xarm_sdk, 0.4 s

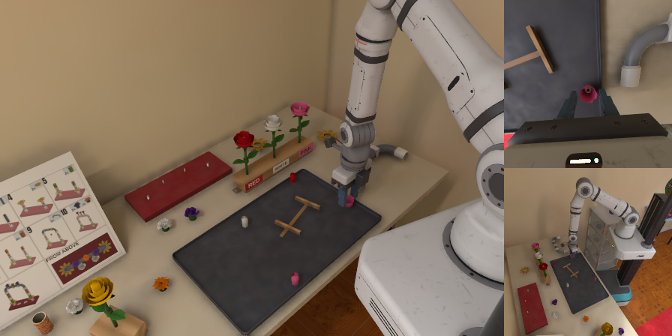R 479 -3 758, 1 0 -100, 34 -94 0, 42. Base. Camera -202 500 1553, 73 -24 -63, -36 -93 -6
arm.set_servo_cartesian([478.9, -3.0, 758.1, 179.9, -0.5, 20.0])
arm.set_gripper_position(324)
base.move(0.0, 0.0, 0.0)

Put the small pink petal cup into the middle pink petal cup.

arm.set_servo_cartesian([479.0, -3.1, 757.9, 179.9, -0.5, 20.0])
arm.set_gripper_position(224)
base.move(-0.1, 0.0, 0.0)
